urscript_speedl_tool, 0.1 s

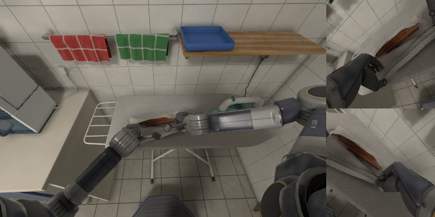R 84 565 343, 0 100 0, -19 0 98, 0, tips 13 45 124, 22 47 124, 4 50 126, -13 47 122, -28 48 109. L -123 579 288, -1 100 0, 16 0 -99, 31, tips 15 -24 124, 22 -70 126, 4 -69 125, -13 -70 122, -28 -71 109. Base. Camera 1494, 0 77 64, 100 0 0

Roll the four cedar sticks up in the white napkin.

speedl(in_tool([0.003, 0.005, -0.020, 0.00, 0.00, 0.00]), a=5) # right
rq_move(255) # right
set_thumb([0.000, 0.000, 0.000]) # right
set_index([0.000, 0.000, 0.000]) # right
set_middle([0.000, 0.000, 0.000]) # right
set_ring([0.000, 0.000, 0.000]) # right
set_little([0.000, 0.000, 0.000]) # right
speedl(in_tool([0.001, 0.004, 0.002, 0.00, 0.00, 0.03]), a=5) # left
rq_move(172) # left
set_thumb([-0.001, -0.008, 0.010]) # left
set_index([-0.006, 0.014, -0.001]) # left
set_middle([0.000, 0.000, 0.000]) # left
set_ring([0.000, 0.000, 0.000]) # left
set_little([0.000, 0.000, 0.000]) # left
set_base([0.000, 0.000, 0.00])
